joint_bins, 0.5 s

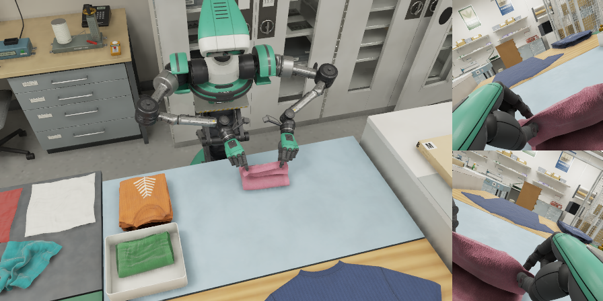R joints 104 35 -108 124 11 -70 115, 534 26 881, 44 30 -85, 89 1 46, 0, tips 19 40 122, 16 59 124, 6 45 63, -10 43 56, -22 42 51. L joints 68 77 -73 133 11 -43 91, 539 181 880, 45 -28 -85, -89 -2 -46, 0, tips 18 -40 123, 18 -58 125, 6 -45 62, -10 -43 56, -22 -42 51. Torso joints 175. Base. Camera 1577 -233 2077, -69 11 -71, 17 99 -1

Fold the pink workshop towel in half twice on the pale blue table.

124 128 126 130 119 124 131 0 128 128 128 128 128 128 128 128 128 128 128 128 128 128 128 124 129 127 130 118 127 134 0 128 128 128 128 128 128 128 128 128 128 128 128 128 128 128 128 128 128 128
